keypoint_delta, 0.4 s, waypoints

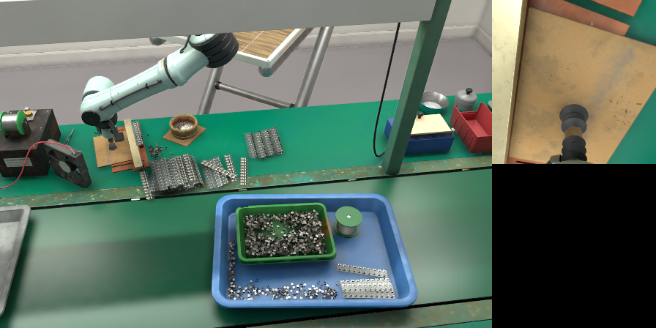R -409 951 1081, -1 100 0, -66 0 -75, 40. Camera 956, 0 69 73, 100 0 0

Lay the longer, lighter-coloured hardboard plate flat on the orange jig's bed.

R502486501498501498497500499
